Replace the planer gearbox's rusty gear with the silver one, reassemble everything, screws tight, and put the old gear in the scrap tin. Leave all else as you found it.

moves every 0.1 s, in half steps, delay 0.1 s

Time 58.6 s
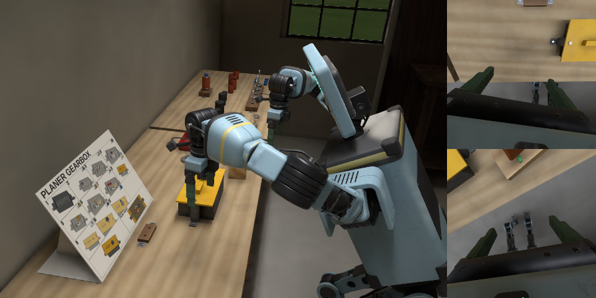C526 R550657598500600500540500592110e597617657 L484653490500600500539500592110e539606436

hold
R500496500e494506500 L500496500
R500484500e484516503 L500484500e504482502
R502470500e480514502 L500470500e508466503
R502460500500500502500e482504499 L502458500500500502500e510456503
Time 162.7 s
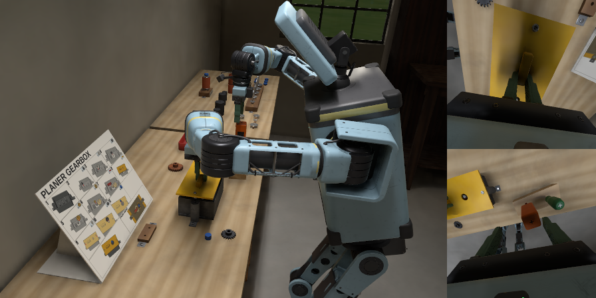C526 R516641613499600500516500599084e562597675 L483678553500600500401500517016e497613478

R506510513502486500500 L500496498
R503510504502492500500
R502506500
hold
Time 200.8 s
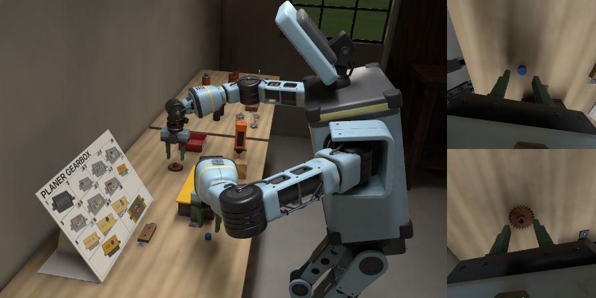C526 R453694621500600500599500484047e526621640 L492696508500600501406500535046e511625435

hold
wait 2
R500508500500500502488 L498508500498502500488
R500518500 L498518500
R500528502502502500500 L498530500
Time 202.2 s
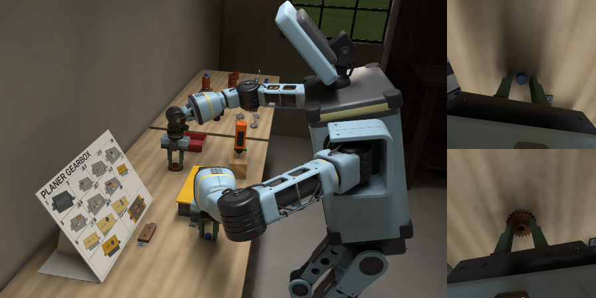C526 R453702621500600500599500483035e526626638 L491705508500600500407500536034e510629436

R500500500
hold
hold
hold
R500484500 L500486500
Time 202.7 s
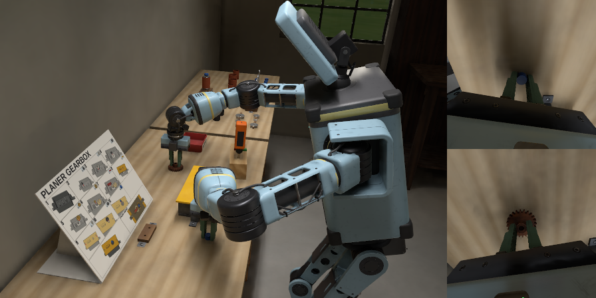C526 R453701621500600500599500483021e526625638 L491705508500600500407500536020e510629436

R500468500 L500468500
R501446506 L500446500500498500500
R505440515 L501432504
R512452545 L497418521500496500500e488460512
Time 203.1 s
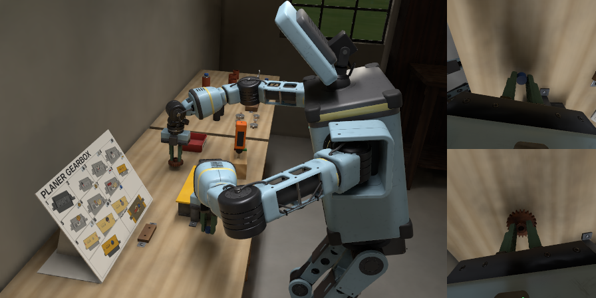C526 R454692623500600500599501483021e527620642 L491694509500600500406500535020e510625435

R521474574 L496416539500492500500e479458530
R526486595 L495428564500490500500
R527486603 L492446583500490498500
R527486603 L489464593500492498500
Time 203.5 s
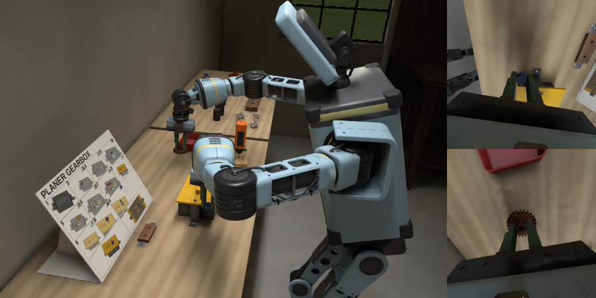C526 R458688639500600500599500483021e532618650 L490680519500600500405500530020e506619441

R527486603 L490476597500492500500
R527484603 L490482599500492502500e474488598
R527486601 L491484601500494502500e480488599
R526488595 L491486601500494500500e488492599
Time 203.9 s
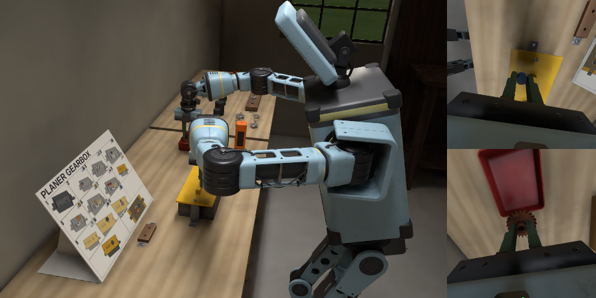C526 R464685661500600500599500483021e539617660 L487675540501600499403501524020e499616462

R522494582 L490488599500492500500e494496598
R513504553 L489490591502492502500e501496589
R508516523 L493498576502494502500e503500579
R501508506 L494506548
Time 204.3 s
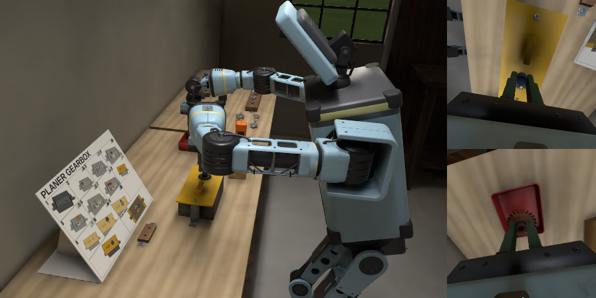C526 R468685676500600500599500483021e543617663 L485672561501600499402501518020e497615483

L497514521500498500500
L499510506
R500498498 L500504500
hold
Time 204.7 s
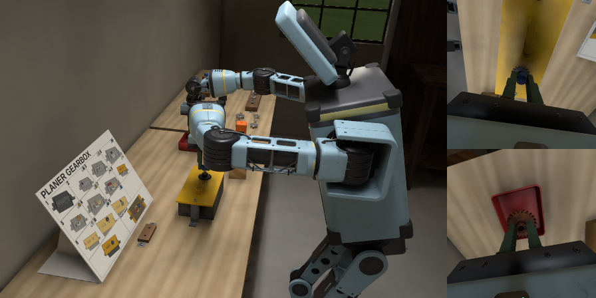C526 R468686676500600500599500483021e543618663 L485674566501600499401501517020e498616490

hold
hold
L502502512
L504504522502498502500
L505508519
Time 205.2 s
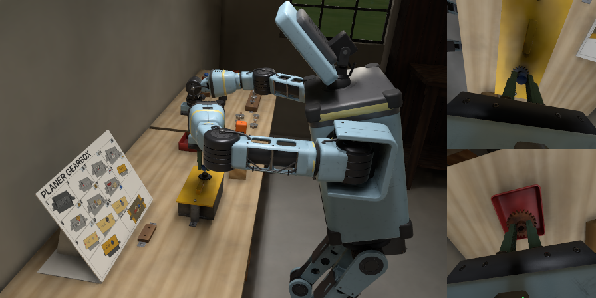C526 R468686676500600500599500483021e543618663 L485674567501600499401501517020e498616491

L504510510
L501512504
L500514502
L500514500
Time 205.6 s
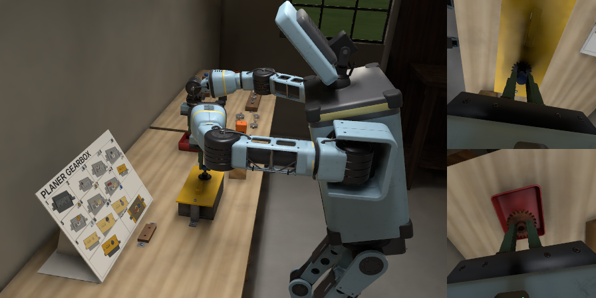C526 R468686676500600500599500483021e543618663 L485677570500600500401500516020e499618493

L500514500
L500514498
L500514500
L500514500
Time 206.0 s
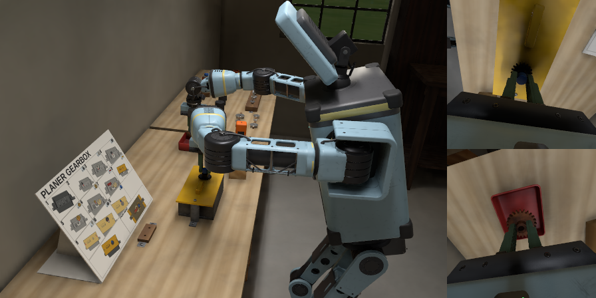C526 R468686676500600500599500483021e543618663 L485680569500600500401500516020e499619493

L500516500
hold
hold
L500510500
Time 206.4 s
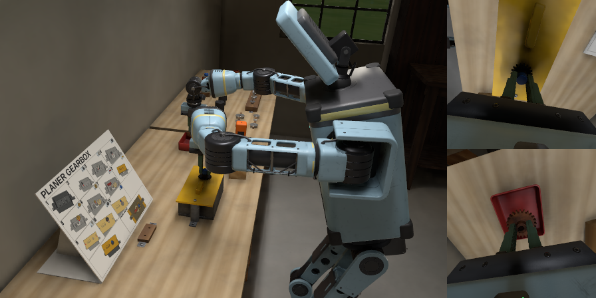C526 R468686676500600500599500483021e543618663 L485680569500600500401500516020e499620493

L500506500
L500502500
L500498500
hold
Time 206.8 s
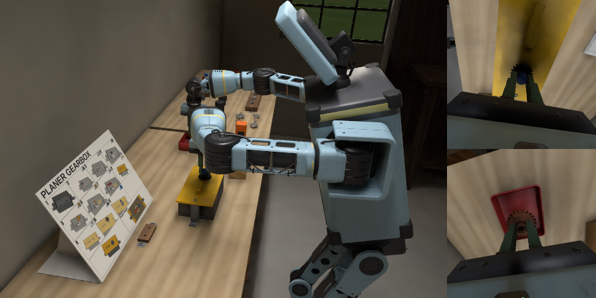C526 R468686676500600500599500483021e543618663 L485680569500600500401500516020e499620493

hold
hold
R506508501 L500498500500500500514
R512522500 L500496500
R510544500 L500486500
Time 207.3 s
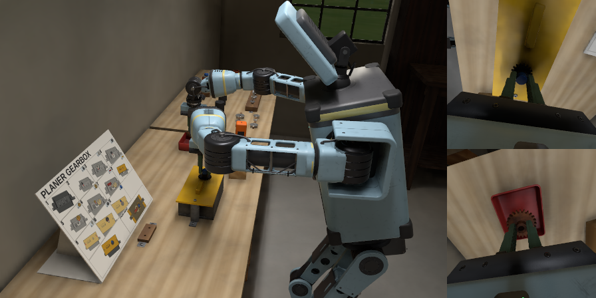C526 R468687676500600500599500483021e544619664 L485680569500600500401500516034e499619493

R504556499 L500472498500500500536
R500548498 L500454488e498468486
R500530500 L499442472
R500518500 L500450441
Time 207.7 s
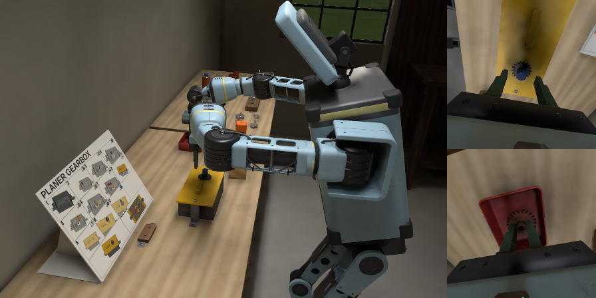C526 R469697676500600500599500483021e543623663 L485674569500600500401500516062e498616492

R502514500 L502472416500500500500
R500506498 L498482403
L498484401
L500486401e510488405
